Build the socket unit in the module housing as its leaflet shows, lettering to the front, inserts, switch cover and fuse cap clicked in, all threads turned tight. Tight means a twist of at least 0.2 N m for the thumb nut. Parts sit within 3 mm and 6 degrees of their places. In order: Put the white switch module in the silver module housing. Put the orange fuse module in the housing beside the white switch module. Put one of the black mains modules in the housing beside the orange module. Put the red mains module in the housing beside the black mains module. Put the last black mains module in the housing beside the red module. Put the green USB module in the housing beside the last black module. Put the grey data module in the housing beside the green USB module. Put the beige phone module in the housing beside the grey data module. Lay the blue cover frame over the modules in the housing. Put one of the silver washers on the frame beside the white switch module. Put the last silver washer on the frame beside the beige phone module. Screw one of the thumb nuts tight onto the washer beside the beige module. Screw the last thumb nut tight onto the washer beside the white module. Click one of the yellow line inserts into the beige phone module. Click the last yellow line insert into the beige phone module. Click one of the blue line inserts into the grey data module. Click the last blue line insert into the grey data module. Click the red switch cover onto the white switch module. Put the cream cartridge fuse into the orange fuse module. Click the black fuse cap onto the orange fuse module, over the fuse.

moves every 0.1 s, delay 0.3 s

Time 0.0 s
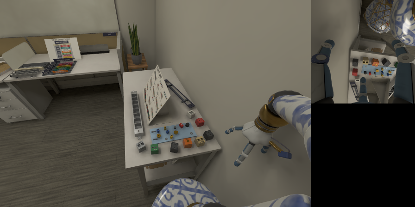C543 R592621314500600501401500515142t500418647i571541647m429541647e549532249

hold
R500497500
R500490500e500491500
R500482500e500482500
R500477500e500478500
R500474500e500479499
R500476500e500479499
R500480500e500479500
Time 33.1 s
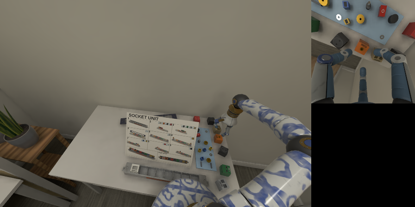C543 R611673370499600499524501597060t500462646i533519647m467519647e613587292

R501506500
hold
R500500500
hold
hold
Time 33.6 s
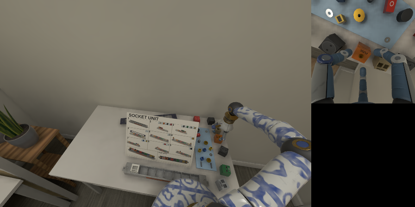C543 R612684370500600500524500597060t500462646i533519647m467519647e614593294

hold
R502506498501500500500t500504500i495497500m504498500
R504513496t500505500m505498500
R503514496t500505500i495497500m505498500
R501512498t500505500i495497500m504498500
R500507500t500505500i495497500m504497500
Rt500505500i499500499m500499500
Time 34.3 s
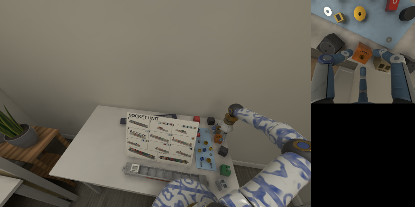C543 R612686369500600501524499597053t500465646i529517647m470517647e615595293

Rt500505500
Rt500502499i494498498m505498498
Rt500504498i489494497m511495497
Rt500505498i487492496m513494496
Ri488494496
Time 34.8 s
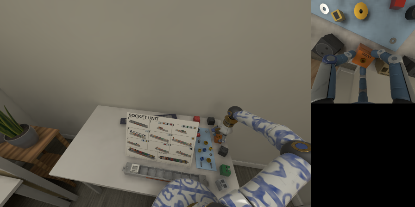C543 R613690369500600501524499597046t500472647i527515647m471516647e615596293

R500497500m512496496
R500493500i488496496
R500487499
R498482498
R491475490500496500500
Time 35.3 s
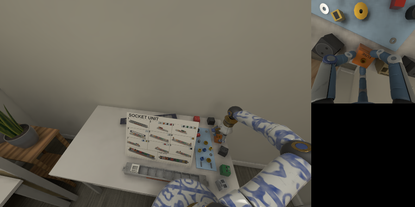C543 R613689369500600501524499597042t500472646i525513646m473514646e615596293

R482471480500491500500
R471474466500485500500
R462479456500480500500e502474466
R458482452499478501500
R457482452499477501500
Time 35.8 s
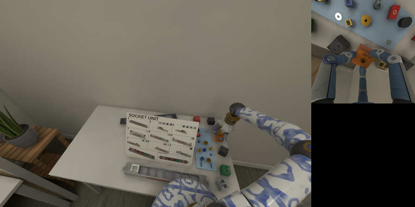C543 R607677362501600502515498599042t500473646i525513646m473514646e615584284

R455483453499476501500i488497496m512497496
R452485455499476501500
R449488459499476500500e494486485
R445490464499475500500
R441494472498474501500
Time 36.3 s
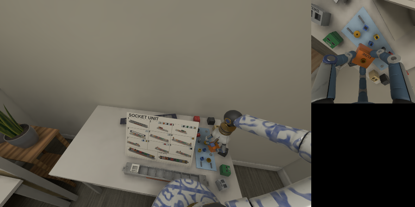C543 R584667337501600502473498596042t500473646i525513646m473514646e613571267

R437498479498474501500
R435502488499475501500e485498544
R434505494499475501500e479503557
R433508501499476501500e471506565
R434510506499477501500e462509567
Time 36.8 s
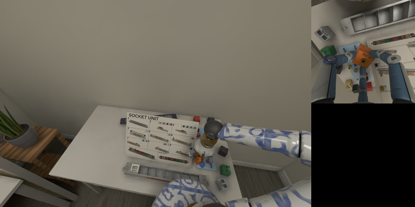C543 R553664321502600502432500574042t500473646i525514646m473515646e606565277

R433512509499478501500e455513565
R434512510500479501500m512498496e451515558
R441511509500480501500e454517547
R450509507500483501500
R463507506500488501500
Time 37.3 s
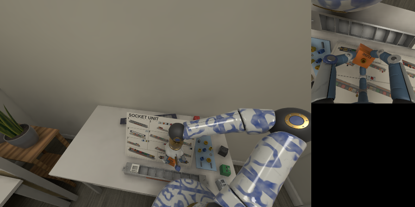C543 R521669323502600501409501542042t500473646i525514646m473515646e589568305

R475505504501492501500
R488502502501496501500
R496500500
hold
R500500500500500501500
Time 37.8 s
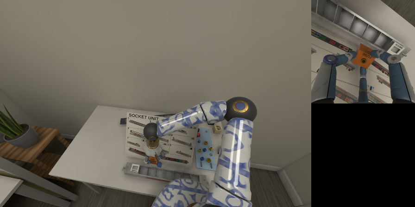C543 R497674326501600501401501516042t500473646i526514646m474515646e569576323

hold
hold
Ri487497497 B496499499
B490498499
Rt500504498 B490498500
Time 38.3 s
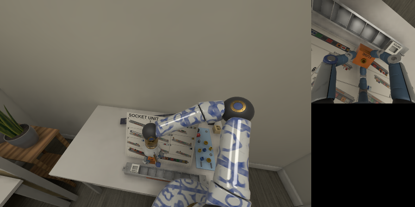C543 R496674327500600501401500515042t500473646i526514646m474515646e569576323

Ri487497496
hold
Rt500503499
hold
hold
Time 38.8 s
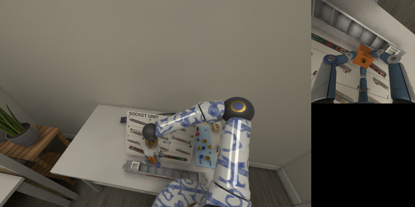C543 R496674327500600501401500515042t500474645i526514647m474516646e569576323

hold
hold
hold
Re498496498
Re493487494
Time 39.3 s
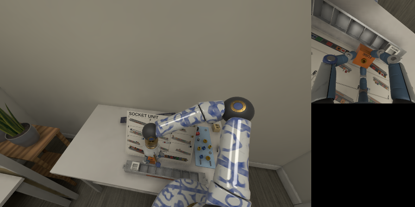C543 R496674326500600501401500515042t500473645i525515647m473516646e569576323

Re489480491
Re491484493
Rt500502499i486497495
hold
hold
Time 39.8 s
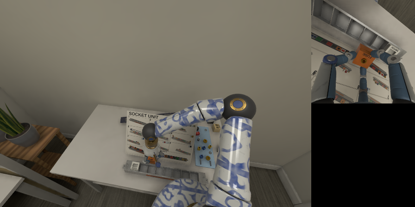C543 R496674327500600501401500515042t500473645i525515647m473516646e566571321

hold
Re496494497
hold
hold
hold
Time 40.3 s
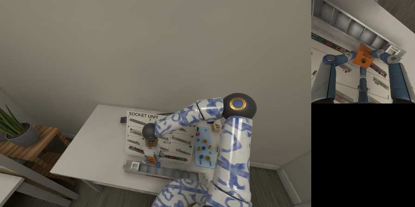C543 R496674327500600501401500515042t500473645i525514647m473515646e565569319

R501492496
R502482491
R504468485
R505456481
R505448477t500502500
